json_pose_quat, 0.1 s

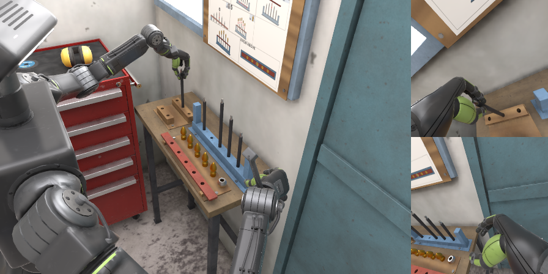R 522 -130 185, 8 76 -64, 99 -10 1, 46, tips 15 16 124, 24 77 125, 6 77 125, -10 40 66, -21 39 59. L 601 497 185, 5 2 -100, -98 -21 -6, 4, tips 15 -36 124, 23 -54 126, 6 -56 125, -9 -40 59, -20 -38 54. Base. Camera 78 -614 818, 39 69 -61, 87 -49 1
{"right": {"position": [0.522, -0.130, 0.185], "rotation": [0.283, -0.671, -0.608, -0.317], "gripper": 0.046, "thumb": [0.015, 0.016, 0.124], "index": [0.024, 0.077, 0.125], "middle": [0.006, 0.077, 0.125], "ring": [-0.010, 0.040, 0.066], "little": [-0.021, 0.039, 0.059]}, "left": {"position": [0.601, 0.497, 0.185], "rotation": [0.025, -0.777, 0.629, -0.015], "gripper": 0.004, "thumb": [0.015, -0.036, 0.124], "index": [0.023, -0.054, 0.126], "middle": [0.006, -0.056, 0.125], "ring": [-0.009, -0.040, 0.059], "little": [-0.020, -0.038, 0.054]}, "base": [0.000, 0.000, 0.000]}

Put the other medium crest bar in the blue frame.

{"right": {"position": [0.522, -0.129, 0.185]}, "left": {"position": [0.601, 0.496, 0.187], "gripper": 0.000, "thumb": [0.016, -0.043, 0.122], "index": [0.023, -0.051, 0.124], "middle": [0.006, -0.051, 0.123], "ring": [-0.010, -0.040, 0.059]}}
